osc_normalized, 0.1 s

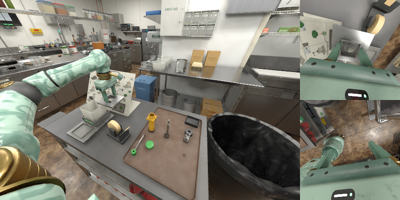R 355 -446 297, 0 0 -100, 0 -100 0, 110. L 458 497 183, 1 0 -100, -99 -12 -1, 54. Base. Head 31 34. Camera 160 47 497, 71 43 -56, 52 -85 0

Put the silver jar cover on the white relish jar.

[0.000, 0.000, 0.000, 0.000, 0.000, 0.000, -1.00, -0.078, 0.120, -0.020, 0.000, 0.000, 0.000, 0.12, 0.000, 0.000, 0.000, 0.000, 0.000]
